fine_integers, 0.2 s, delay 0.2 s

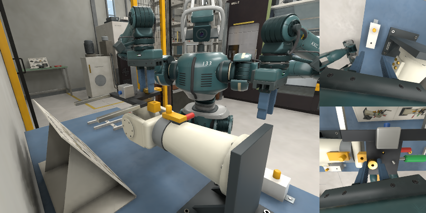R 518 -27 299, 0 1 -100, -11 -99 -1, 25. L 446 317 243, 0 -1 -100, 95 -31 0, 44. Base. Camera 969 290 417, -81 -49 -32, -50 86 -4
51776,-2707,29942,-31271,1737,78,2471,44582,31674,24290,25384,18400,-29,4415,0,0,0

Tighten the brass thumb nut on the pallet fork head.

51771,-2719,30036,-27535,14884,76,1976,44574,31646,24308,25384,18400,-30,4415,3,-2,2
